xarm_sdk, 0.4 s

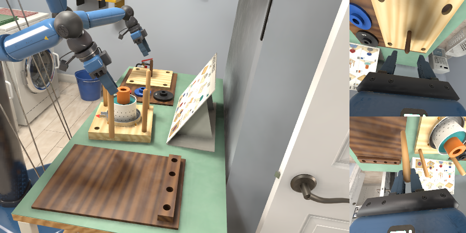R 426 -275 267, 49 8 -87, -17 98 0, 19. L 531 405 168, 49 -9 -86, 17 98 0, 55. Base. Camera 529 -1092 664, 11 85 -51, 99 -8 9
right.set_servo_cartesian([426.1, -275.0, 267.2, -179.7, 30.1, -169.9])
right.set_gripper_position(170)
left.set_servo_cartesian([531.2, 405.4, 167.7, -179.7, 30.2, 170.1])
left.set_gripper_position(497)
base.move(0.0, 0.0, 0.0)

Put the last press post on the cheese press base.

right.set_servo_cartesian([373.2, -196.8, 262.1, -180.0, 30.1, -169.9])
right.set_gripper_position(0)
left.set_servo_cartesian([531.2, 405.5, 167.9, -179.7, 30.2, 170.1])
